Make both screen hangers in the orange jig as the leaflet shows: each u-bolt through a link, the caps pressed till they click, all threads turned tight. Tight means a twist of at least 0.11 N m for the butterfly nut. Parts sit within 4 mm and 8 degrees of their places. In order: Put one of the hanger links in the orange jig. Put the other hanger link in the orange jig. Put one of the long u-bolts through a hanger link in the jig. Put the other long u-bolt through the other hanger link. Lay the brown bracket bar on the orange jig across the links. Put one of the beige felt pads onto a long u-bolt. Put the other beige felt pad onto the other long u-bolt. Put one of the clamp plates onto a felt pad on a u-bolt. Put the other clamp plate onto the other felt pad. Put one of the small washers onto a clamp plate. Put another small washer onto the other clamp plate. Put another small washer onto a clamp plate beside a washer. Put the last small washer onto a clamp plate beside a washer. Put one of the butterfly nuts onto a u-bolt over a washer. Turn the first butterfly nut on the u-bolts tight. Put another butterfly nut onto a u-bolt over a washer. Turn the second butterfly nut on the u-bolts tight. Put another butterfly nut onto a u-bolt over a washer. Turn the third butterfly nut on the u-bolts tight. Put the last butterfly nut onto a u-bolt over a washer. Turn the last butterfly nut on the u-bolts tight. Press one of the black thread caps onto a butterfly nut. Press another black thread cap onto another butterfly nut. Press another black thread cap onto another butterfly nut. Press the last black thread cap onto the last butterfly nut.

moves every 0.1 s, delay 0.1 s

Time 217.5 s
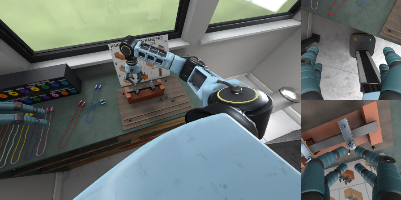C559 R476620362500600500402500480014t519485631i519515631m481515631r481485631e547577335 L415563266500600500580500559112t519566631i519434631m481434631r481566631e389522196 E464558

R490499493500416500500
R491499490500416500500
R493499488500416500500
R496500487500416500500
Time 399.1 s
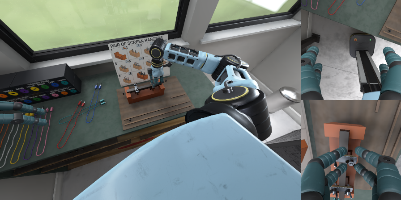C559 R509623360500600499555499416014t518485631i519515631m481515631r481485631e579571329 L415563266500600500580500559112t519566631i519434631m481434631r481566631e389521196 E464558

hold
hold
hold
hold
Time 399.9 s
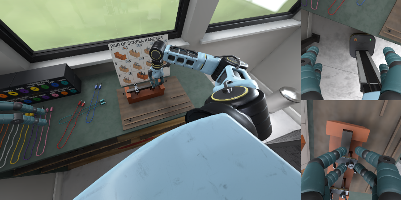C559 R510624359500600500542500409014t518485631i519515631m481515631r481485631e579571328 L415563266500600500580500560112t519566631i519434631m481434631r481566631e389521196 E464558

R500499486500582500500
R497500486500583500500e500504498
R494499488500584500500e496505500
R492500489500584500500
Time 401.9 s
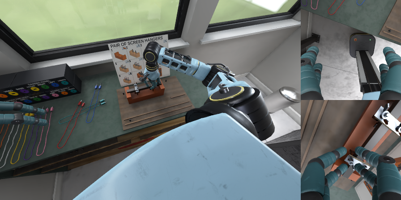C559 R503622353500600501417500555014t518485631i519515631m481515631r481486630e573580327 L415563266500600500580500560112t519566631i519434631m481434631r481566631e389522196 E464558

R513496498499417499500m500501500
R513498500500416500500
R512498503500416499500
R512499506500416500500
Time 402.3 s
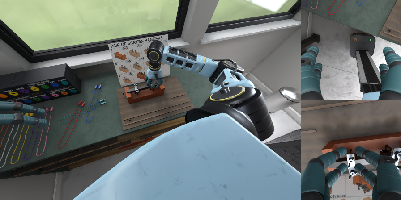C559 R507621353500600500405500470014t518485631i519515631m481515631r481484631e578575328 L415563266500600500580500560112t519566631i519434631m481434631r481566631e389522196 E464558

R510499508500416499500
R508500510500417500500
R505500511500417500500
R502502512500416500500
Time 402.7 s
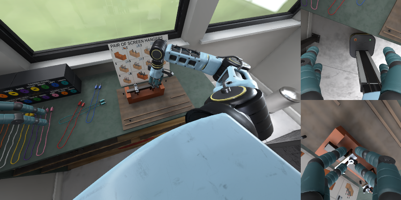C559 R510621356500600500474500403014t518485631i519515631m481515631r481484631e581571328 L415563266500600500580500560112t519566631i519434631m481434631r481566631e388522196 E464558

R499508512500416500500
R497513511501420500500
R497512507501441500500
R498507504501465500500
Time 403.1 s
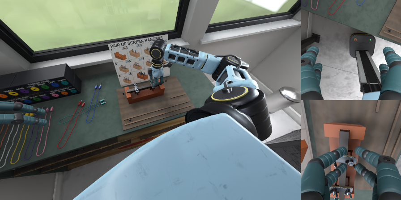C559 R509624360500600500555500416014t518485631i519515631m481515631r481484631e579571328 L415563266500600500580500560112t519566631i519434631m481434631r481566631e389522196 E464558

hold
hold
hold
hold
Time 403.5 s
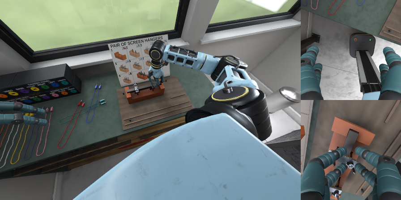C559 R509625360500600500566500425014t518485631i519515631m481515631r481484631e579572329 L415563266500600500580500559112t519566631i519434631m481434631r481566631e389522196 E464558

R502499495500525500500
R504499491500550500500
R504499488500571500500
R503500486500579500500
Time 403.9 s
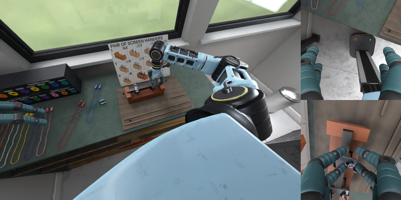C559 R510625359500600500532500405014t518485631i519515631m481516631r481484631e580572328 L415563266500600500580500560112t519566631i519434631m481434631r481566631e389522196 E464558

R500500486500582500500
R498500486500583500500m500499500
R494499488500584500500r500501499
R492500489500584500500
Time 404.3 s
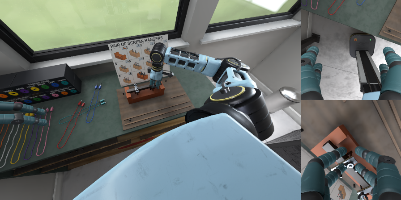C559 R509625355500600500448500415014t518485631i519515631m481516631r481484631e581573327 L415563266500600500580500560112t519566631i519434631m481434631r481566631e388522196 E464558

R490500491500584500500
R489500493500584500500e489512501
R488499497500584501500r500501500
R487499500500584501500m500498500
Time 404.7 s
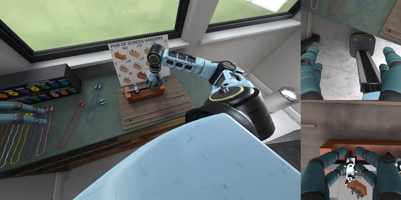C559 R506625353500600500401500488014t518485631i519515631m481516631r481485631e578577327 L415563266500600500580500560112t519566631i519434631m481434631r481566631e389521196 E464558

R488499502500584501500
R489499504500584500500
R491499507500584500500
R492500508500579500500r500502500
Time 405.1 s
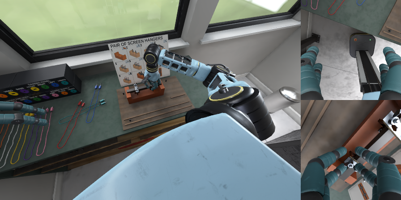C559 R503625354500600500421500561014t518485631i519515631m481515631r481484631e574581327 L415563266500600500580500559112t519566631i519434631m481434631r481566631e389522196 E464558

R495499507501559500500
R498497503501531500500
R502495497501490500500
R504493492500456500500
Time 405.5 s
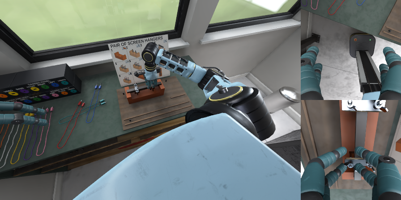C559 R501624356500600500469500595014t518485631i519515631m481515631r481485632e570585326 L415563266500600500580500559112t519566631i519434631m481434631r481566631e389522196 E464558

R507492490500433500500
R510492491500422500500r500500499
R512492492500418500500m500501500r500499500
R513493495500417500500
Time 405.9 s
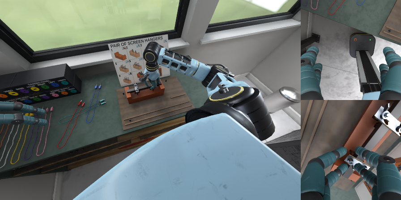C559 R503622353500600501411500545014t518485631i519515631m481514631r481486631e575580327 L415563266500600500580500560112t519566631i519434631m481434631r481566631e389522196 E464558

R513495498500417499500
R513498500499417499500
R513499503499416499500
R512499506499416500500
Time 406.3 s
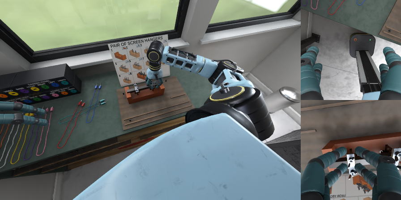C559 R507621353500600500409500459014t518485631i519515631m481515631r481485631e579575327 L415563266500600500580500560112t519566631i519434631m481434631r481566631e389522196 E464558

R510499508500416500500
R508499510500417500500
R505500511500417500500
R502502512500416500500
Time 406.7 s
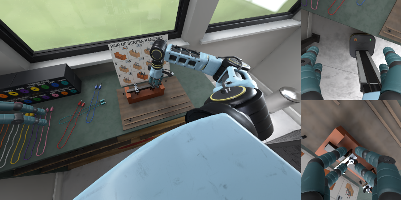C559 R510621356500600500464500407014t518485631i519515631m481515631r481485631e581572327 L415563266500600500580500560112t519566631i519434631m481434631r481566631e388522196 E464558

R499508512500416500500
R496513511501420500500
R497512508501441500500
R498508504501465500500
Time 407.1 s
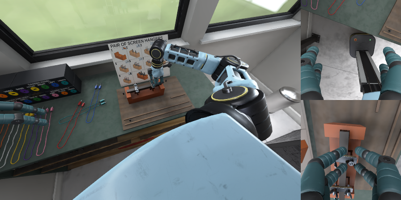C559 R509624360500600500555500416014t518485631i519515631m481515631r481485631e579572328 L415563266500600500580500560112t519566631i519434631m481434631r481566631e389522196 E464558

hold
R500500499
hold
hold
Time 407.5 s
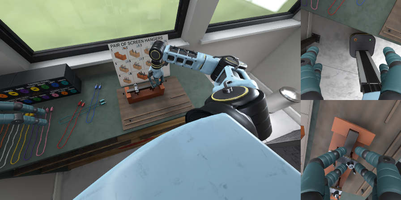C559 R509625360500600500565500424014t518485631i519515631m481515631r481485631e579572329 L415563266500600500580500559112t519566631i519434631m481434631r481566631e389522196 E464558

R502499495500525500500
R504499491500550500500
R504499488500571500500
R503500486500579500500
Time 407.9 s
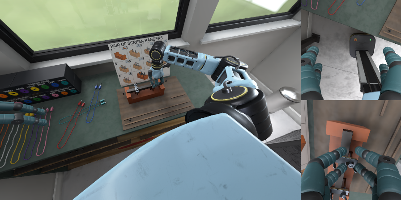C559 R510625359500600500532500405014t518485631i519515631m481515631r481485631e580572328 L415563266500600500580500560112t519566631i519434631m481434631r481566631e389522196 E464558

R500499486500582500500
R498500487500583500500
R495500488500584500500
R492499489500584500500
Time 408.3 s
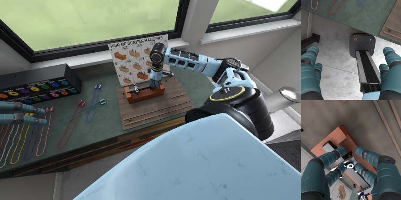C559 R509625355500600500447500415014t518485631i519515631m481516631r481485631e580574327 L415563266500600500580500560112t519566631i519434631m481434631r481566631e388522196 E464558

R490499491500584500500m500499500
R488499493500584500500e489512501
R488500496500584501500m500499499
R488500499500584501500
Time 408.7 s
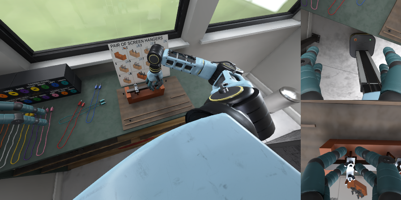C559 R506625353501600500401501488014t518485631i519515631m481516631r481485631e577578327 L415563266500600500580500559112t519566631i519434631m481434631r481566631e389522196 E464558

R488499502500583500500m500498499r500501499
R489499505500584500500
R490499507501584500500
R492499508501580500500e485513500
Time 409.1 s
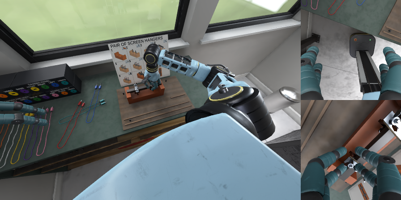C559 R502625354500600500428501570014t518485631i519515631m481515631r481485631e572583327 L415563266500600500580500559112t519566631i519434631m481434631r481566631e389522196 E464558

R495498506501559500500e491504502
R498497503501530500500e497497503
R502495497500490500500r500501500
R505493493500456500500
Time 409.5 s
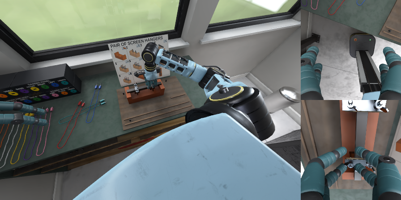C559 R501624356501600500468500595014t518485631i519515631m481515631r481485631e570584327 L415563266500600500580500559112t519566631i519434631m481434631r481566631e389522196 E464558

R507492490500433500500
R509492490500422500500m500500501
R511493492500418500500m500501500
R513493495499417500500r500499500
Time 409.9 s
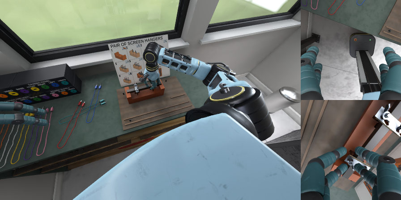C559 R503622353500600501416500555014t518485631i519515631m481514631r481486631e574580328 L415563266500600500580500560112t519566631i519434631m481434631r481566631e389522196 E464558

R514495498499417500500
R514497501499417500500
R513499503500417500500
R511499505500416499500
